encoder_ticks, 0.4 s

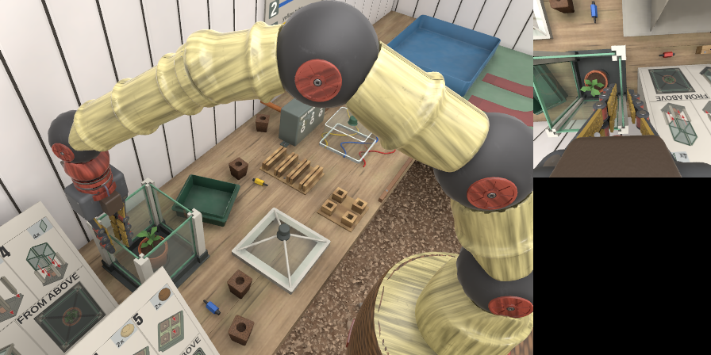R joints -8 28 25 72 0 54 -157, 729 98 179, 1 1 -100, 25 97 1, 20. Torso joints 256. Camera 290 434 879, 23 -65 -72, -92 -38 5
1957,2362,2331,2862,2053,2664,256,20,256

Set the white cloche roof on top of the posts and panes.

1973,2284,2327,2913,2051,2694,341,50,256
